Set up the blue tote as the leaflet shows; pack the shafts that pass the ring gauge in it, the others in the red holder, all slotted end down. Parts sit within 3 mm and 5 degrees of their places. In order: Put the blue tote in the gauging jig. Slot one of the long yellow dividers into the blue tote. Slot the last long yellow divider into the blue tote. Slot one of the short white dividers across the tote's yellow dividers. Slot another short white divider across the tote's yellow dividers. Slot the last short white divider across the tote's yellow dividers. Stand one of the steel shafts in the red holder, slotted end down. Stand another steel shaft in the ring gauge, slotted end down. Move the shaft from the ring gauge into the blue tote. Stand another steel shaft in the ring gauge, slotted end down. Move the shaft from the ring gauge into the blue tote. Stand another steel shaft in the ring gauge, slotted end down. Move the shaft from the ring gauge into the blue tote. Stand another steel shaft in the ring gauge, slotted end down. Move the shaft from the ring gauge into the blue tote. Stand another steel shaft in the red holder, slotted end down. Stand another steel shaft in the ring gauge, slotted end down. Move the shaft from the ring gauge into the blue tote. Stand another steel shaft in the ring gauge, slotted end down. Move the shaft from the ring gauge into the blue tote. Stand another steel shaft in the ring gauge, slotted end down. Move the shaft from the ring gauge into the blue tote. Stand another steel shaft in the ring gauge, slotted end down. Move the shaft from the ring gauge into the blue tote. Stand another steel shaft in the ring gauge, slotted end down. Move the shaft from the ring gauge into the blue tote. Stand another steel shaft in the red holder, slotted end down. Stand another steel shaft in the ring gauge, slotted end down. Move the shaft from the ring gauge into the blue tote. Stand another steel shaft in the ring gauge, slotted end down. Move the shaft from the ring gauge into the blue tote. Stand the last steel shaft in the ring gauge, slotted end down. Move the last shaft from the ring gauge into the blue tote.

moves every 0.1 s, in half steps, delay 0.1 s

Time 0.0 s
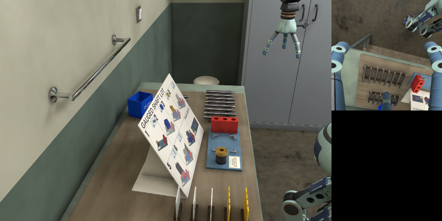C528 R631610600499600500458500409142t500418647i571541647m429541647e650513522

hold
B502498503
B509492510
B518485519
B526479528
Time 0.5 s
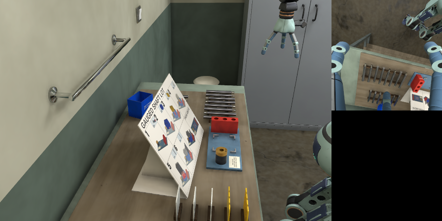C528 R628610602499600500460500409142t500418647i571541647m429541647e649513524

B532474535
B536470540
B538469542
B538470542
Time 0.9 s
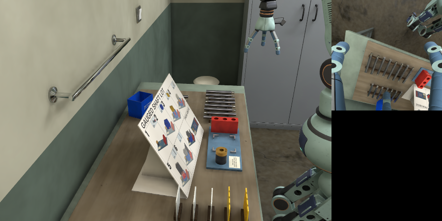C528 R608610615500600500470500405142t500418647i571541647m429541647e639513538

B536472539
B531475534
B524480527
B516487518
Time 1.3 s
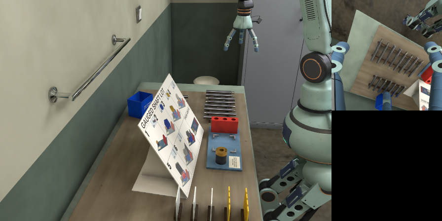C528 R587610625500600500481500402142t500418647i571541647m429541647e625513552

B507494508
hold
hold
hold
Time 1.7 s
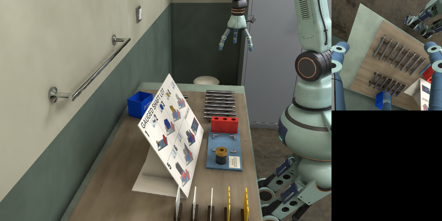C528 R583610626500600500483500401142t500418647i571541647m429541647e621513556

hold
hold
hold
hold
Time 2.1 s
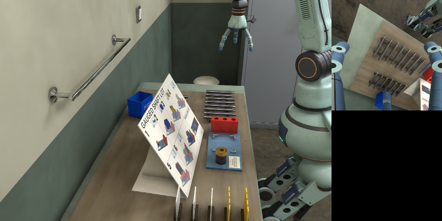C528 R583610627500600500483500401142t500418647i571541647m429541647e622513556

R475504494500502500500t500509500i492495500m508495500
R445508490501504501500t500512500i490494500m510494500
R415514483503506503500t500511500i490495500m510495500
R394516479501508504500t500508499i491495499m509495499
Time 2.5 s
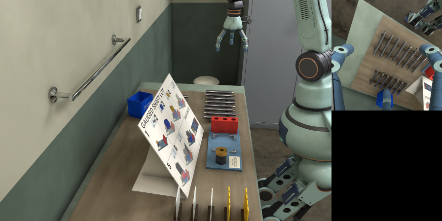C528 R575611625499600500481500402128t500428647i562536647m438536647e620514557

R384520475501508504500t500506500i497498500m503498500
R381522475501508504500t500505500i497498500m503498500
R381524472500508506500t500500501i497498500m503498500
R380526471501508507500t500505502i484491501m516491501
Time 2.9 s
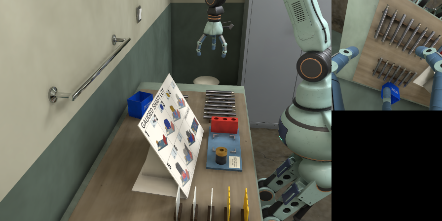C528 R550616620497600502475501403114t500435647i557533647m443533647e610518561

R381528469503508506500t500502500i497499500m502499500
R381528469503508506500i500500499m500500499
R384528469501508507500t500500498i506503499m494503499
R384530466501510507500t500500499
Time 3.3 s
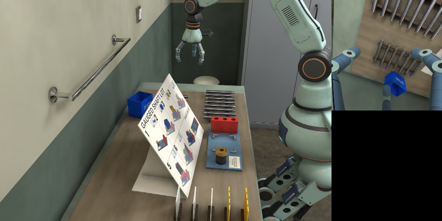C528 R524622613495600504469502405104t500438647i551530647m448530647e596526564

R385532465501510507500
R384534464501508507500
R384534461501508507500
R387536461501510507500
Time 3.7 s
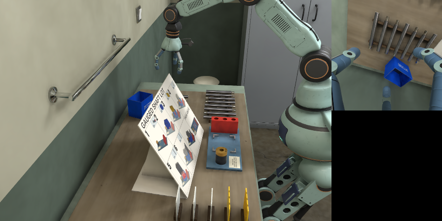C528 R499629605492600505463502407107t500438646i554531647m446531647e581538565

R388540459501512507500
R391544459501512507500
R401554461501510507500
R415564466501508507500
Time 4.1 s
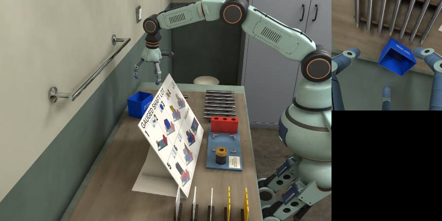C528 R475637596489599507455501411108t500438646i554531647m446531647e565557564

R445564479500504506500
R475554492
R493530499500502503500
hold
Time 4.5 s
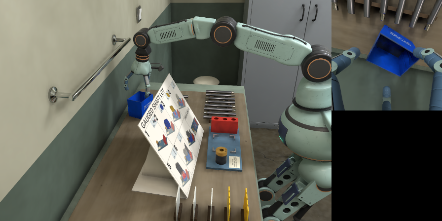C528 R465650592487599507452500412108t500438646i554531647m446531647e557576562

hold
hold
R503526500
R506552500
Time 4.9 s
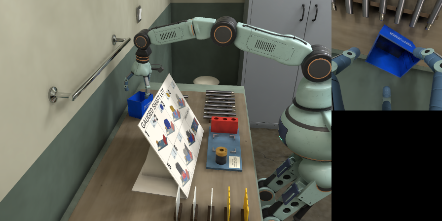C528 R465651591486599508452500412108t500438646i554531647m446531647e557576562

R504560499
R501554499
R501532499
R500510500
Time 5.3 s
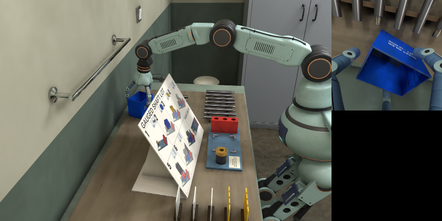C528 R466663591487599507452500412108t500438646i554531647m446531647e556579562

hold
hold
Rt500507500i496498500m504498500
hold
Ri495498500m505498500
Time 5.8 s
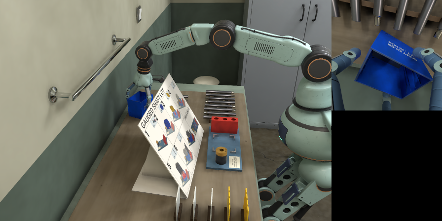C528 R466663591486599508452500412103t500441646i552530647m448530647e556580562

Ri495498500m505498500
Ri496497500m504498500
Rt500496500i496497500m504497500
Ri500499500m504497500
Rt500499500i499500500m501499500
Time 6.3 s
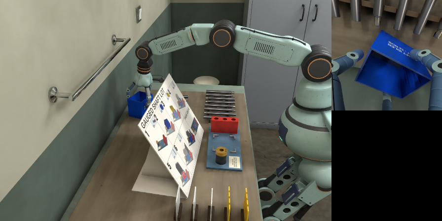C528 R466663591486599508452500412094t500443646i547527647m453527647e556580562

Rt500508500i490495500m509495500
Rt500519499i478488497m521488497
Rt500527497i467481492m532482492
Rt500523496i466482490m534483490
R501488501
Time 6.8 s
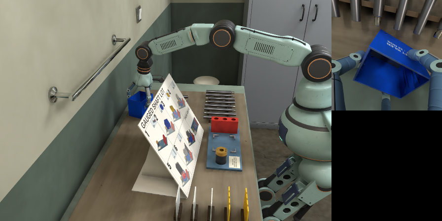C528 R466663591486599507452500412085t500450647i545524647m455523647e556580562

R501464501i466483491
R506436506m533484491
R516412513
R533400518500496500500
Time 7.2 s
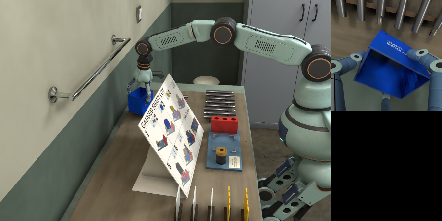C528 R467656592486599508452500412084t500451647i545524646m456523646e557575562

R551400517500494500500
R566410507500494500500
R582420494499494499500i465484491
R590434480499494499500
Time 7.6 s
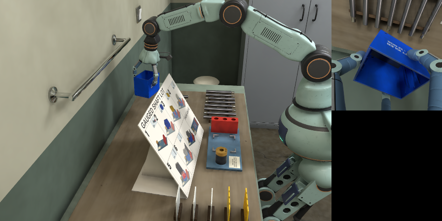C528 R477635595485599507455500411084t500451647i545524646m456523646e567554562

R595446470500494497500
R597456462500492497500
R597464453500492497500
R599470446499494499500
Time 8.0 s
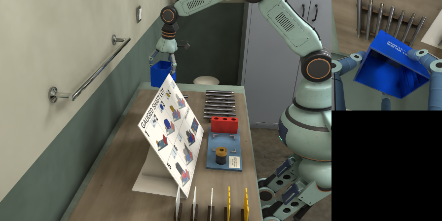C528 R497623589485599507459500409084t500451646i545524646m456523646e584532557

R597476442499492499500
R595484439500492497500
R593488435500492497500m534485491
R592494430499492499500
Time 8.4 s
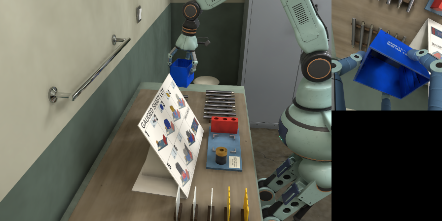C528 R518618577484599506464500407084t500451646i545524646m456523646e603519549

R588500426497492497500
R582508421499492496500
R576516415500492497500i465485490
R566524411499490499500
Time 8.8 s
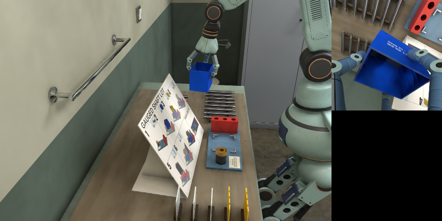C528 R538617561485599505470500405084t500451646i545524646m456523646e621512542

R556534409499490499500
R545544407499490499500
R535554405499490499500
R527562408497492500500
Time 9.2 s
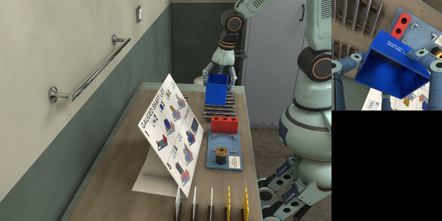C528 R550625542484599505476501403084t500451646i545524646m456524646e629510540

R518570411497492500500
R508578424497492500500
R503584443499494499500
R501580462499496499500
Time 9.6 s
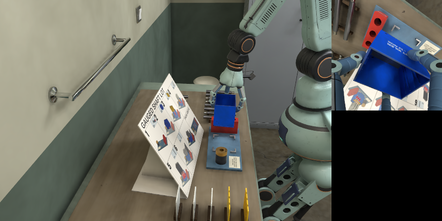C528 R555640523484599504482501402084t500451646i545524646m456524646e619512537

R501566482497498500500
R501542496
R500518500i464486490m535486491
hold
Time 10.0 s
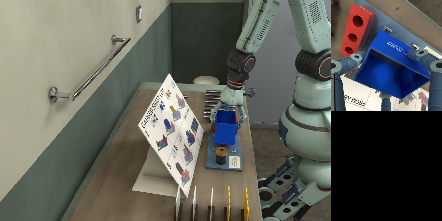C528 R555654519485599503484500401084t500451646i545524646m456524646e606517532

hold
R499504493500500497500
R499510487
R497518489
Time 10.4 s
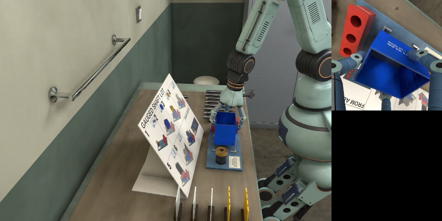C528 R555655518485599503484500401084t500451646i545525646m456524646e605517532

R497524492
R499524496
R501520499
hold
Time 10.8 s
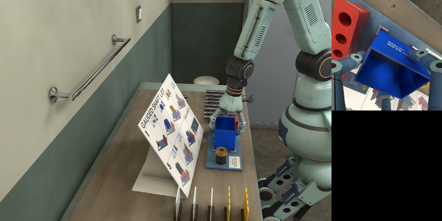C528 R554659516486599503484500401084t500451646i545525646m455524646e600520530

R500502500
R500500500
hold
Rt500494500i489496499m511496499
Rt500485499i512507499m487507499
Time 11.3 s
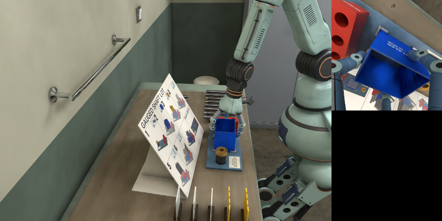C528 R554661516486599503484500401084t500451646i545525646m455524646e599521529

Rt500479498i515509498m485509498
Rt500487499i515510498m485510498
R500500500501500499500t500502501i505504500m496504500
Rt500510501i496499501m505499501
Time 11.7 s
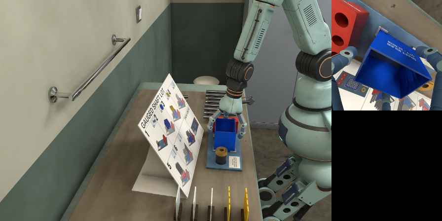C528 R554661516486599503484500401118t500433645i559533645m441532645e599521529

Rt500509501i493497501m508496501
Rt500505500i494497501
Rm504498501
Rt500502500
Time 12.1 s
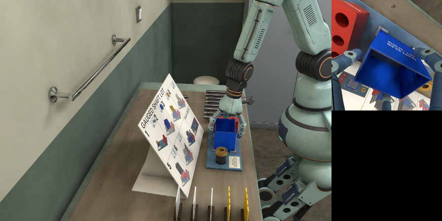C528 R554661516486599503484501401102t500443646i553531646m448529646e599521529

Rt500501500
hold
hold
R499476501
R499452501
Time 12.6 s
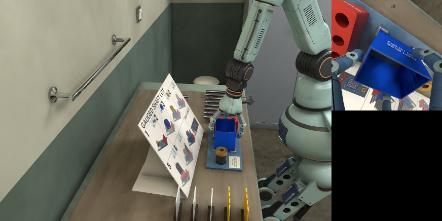C528 R554661516486599503484501401099t500444646i552530647m450529647e599521529

R501444501
R503450500
R500470500
R499490499
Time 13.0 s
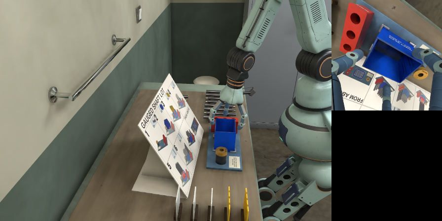C528 R554650516486599503484501401099t500444646i552530647m450529647e609516532

hold
hold
R499498476497512500500t500503501i495497500m504498500
R497494449496524499500t500509501i490494500m510495500
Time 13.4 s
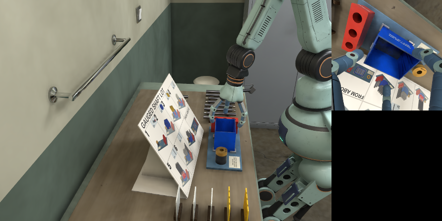C528 R554649516486599503484501401099t500444646i552530647m450529647e610515533

R496490419494538497500t500509500i490494500m510495500
R494488393493550496500t500507500i490494500m510494500
R495488380493554496500t500507500i490494500m510494500
R497490376492554497500t500511500i490494500m510494500
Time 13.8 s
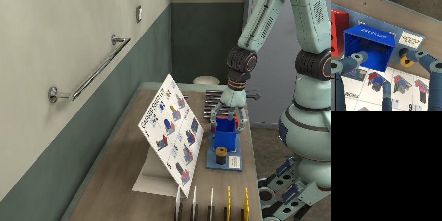C528 R554646499489599503458498409078t500453647i542524647m460524647e607517527

R495492374492554497500t500512500i490494500m511494500
R495492371493556496500t500513500i489494500m511493500
R495492374493556496500t500513500i489494500m511493500
R495492374493554496500t500508500i490494500m505497500
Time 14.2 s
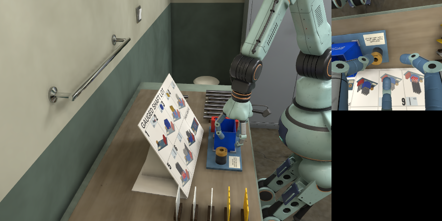C528 R553644472492600503425496434051t500466647i530517647m472517647e602521515

R495492374493556496500t500506500i495497500m505497500
R497494373494558497500t500502499m503499499
R497494373496560496500t500506498i495497498m508496497
R498498377496558496500t500501500i498499500m501499500
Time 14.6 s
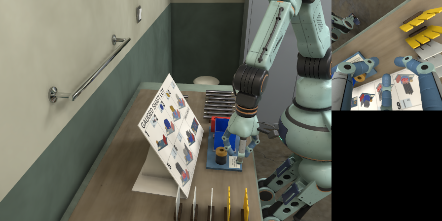C528 R553642444496600502404497472033t500476647i522512647m479512647e598530500

R497514393496552496500
R498530414496544499500m498501501
R500542449496528499500
R500546480497512500500
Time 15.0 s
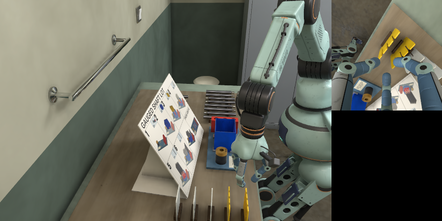C528 R552645421500600501401500511029t500477647i520511647m480511647e595542485

R497532497
hold
hold
hold
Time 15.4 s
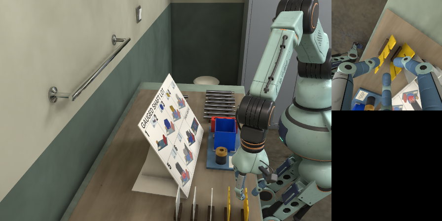C528 R552652418500600500401500517030t500477647i520511647m480511647e594546482

R501514501t500505500i495497500m504498500
R504528501500502500500
R503534500t500505500i495497500m504498500
R501530499t500505500i495497500m504497500
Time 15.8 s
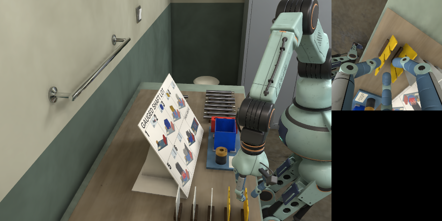C528 R553655419500600500401500517023t500480647i517510647m483510647e593547481

R500522500t500505500i495497500m504497500
R500510500t500505500i495497500m504497500
R500504500t500505500i495497500m505498500
Rt500505500i495497500m505498500
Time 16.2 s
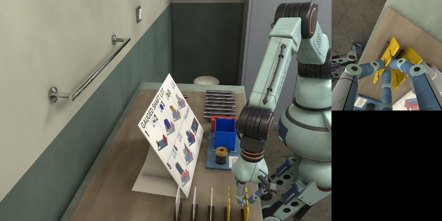C528 R553659418500600500402500517012t500486647i512507647m487507647e592549480

Rt500505500i495497500m505498500
Rt500500499i499499499m505497499
Rm505496499
Rt500503499i496497498m502498499
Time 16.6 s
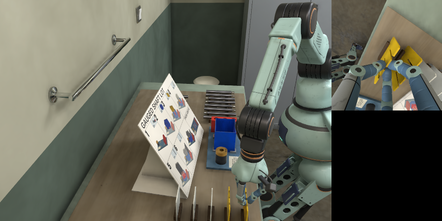C528 R553659418500600500402500517004t500489647i508505648m492506647e592549480

Rt500510496i491494495m506496496
Rt500514494i485491491m511493492
Rt500516492i483489488m515491489
Rt500514492i483489488m515490489
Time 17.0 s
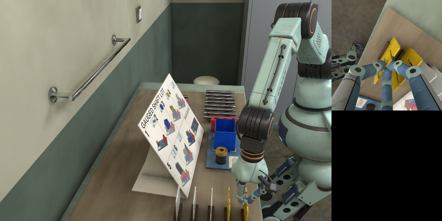C528 R553659418500600500402500517001t500490647i506505647m494505646e592549480

hold
R500496500
R500474500
R499448504
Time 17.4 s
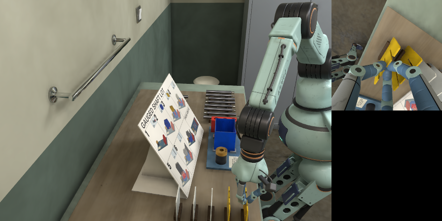C528 R553659418500600500402500517000t500491646i506505646m494505646e592549480

R497430520
R497426542
R495436574
R492450602
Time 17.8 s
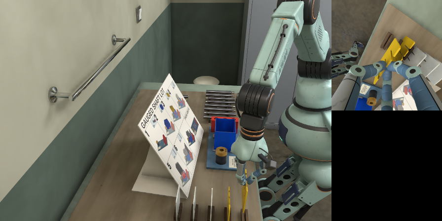C528 R552644425499600500401499517000t500491646i506505646m494505646e595540486

R492460619
R493468623
R495472624
R495472624
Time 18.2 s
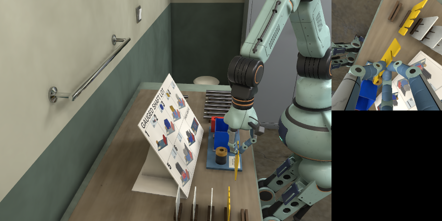C528 R551636450499600499402500517000t500491646i506505646m494504646e599527504

R495474624
R497474624
R499474626
R500474624
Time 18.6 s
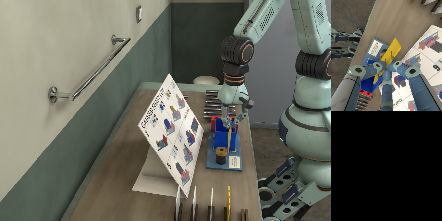C528 R550630477499600499402500517000t500491646i506505646m494504646e606518520

R502476623
R503480622
R505496612
R503512593
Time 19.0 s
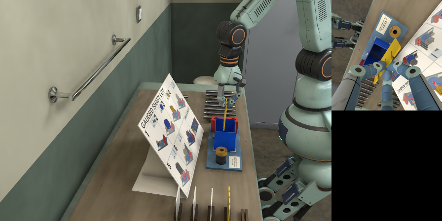C528 R550625504499600499402499517000t500491646i506505646m494504646e615513533

R502530561
R500538528
R499528510
hold
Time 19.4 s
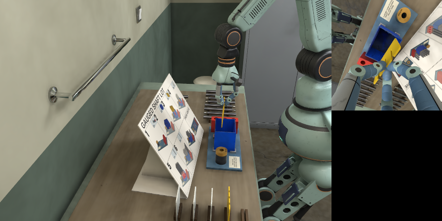C528 R551631515500600499402500517000t500491646i506505646m494504646e616513535

hold
hold
R497506497499496496500
R496510496499494493500
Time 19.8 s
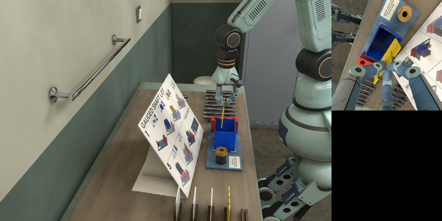C528 R551632515500600500401500517000t500491646i506505646m494504646e615513535

R496512499
R500514500499498499500
R501520501
R500526500
